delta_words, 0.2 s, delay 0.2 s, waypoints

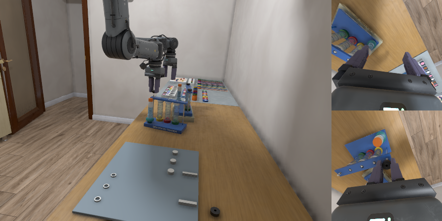R -48 242 1074, 0 100 0, -88 0 48, 24. L 34 206 1347, 0 100 0, -51 0 86, 94. Base. Camera 428, 2 31 95, 100 -6 0

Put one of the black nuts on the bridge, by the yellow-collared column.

R down 8 tipnear 1 cw 2 close 24 L left 1 cw 1 B500500500
